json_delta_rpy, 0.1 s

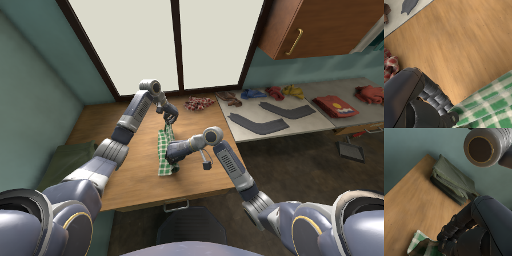R 347 90 870, -3 30 -95, -10 95 30, 0, tips 15 42 124, 22 52 126, 5 50 127, -13 47 121, -28 49 110. L 579 132 870, -10 29 -95, -30 90 31, 0, tips 17 -42 123, 17 -56 125, 4 -51 125, -12 -48 122, -28 -50 109. Base. Head 0 52. Camera 109 1 1426, 61 0 -79, 0 -100 0

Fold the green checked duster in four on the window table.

{"right": {"position": {"x": 1.0, "y": -6.3, "z": -6.3}, "rotation": {"roll": 1.2, "pitch": 0.2, "yaw": 0.0}}, "left": {"position": {"x": 1.2, "y": -6.5, "z": -6.3}, "rotation": {"roll": 0.9, "pitch": 0.3, "yaw": 0.0}}}
